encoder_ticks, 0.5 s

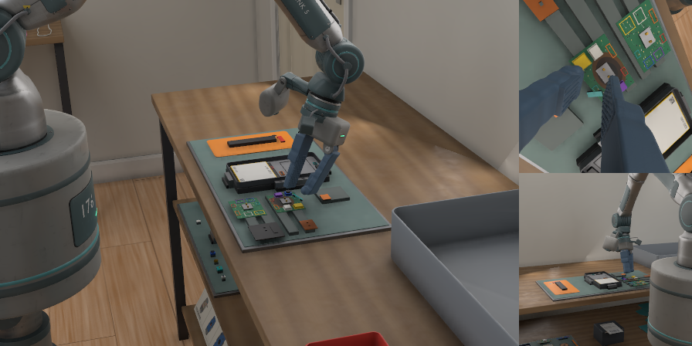R joints -16 56 90 1 56 -42, 525 145 54, -35 -9 -93, -79 56 25, 26. Torso joints 232. Base. Camera 574 -1356 706, -7 92 -39, 100 6 -4
1866,2682,3070,2058,2680,1576,26,232,0,0,2048

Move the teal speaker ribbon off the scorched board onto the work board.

1892,2630,3167,2138,2521,1953,26,232,0,0,2048
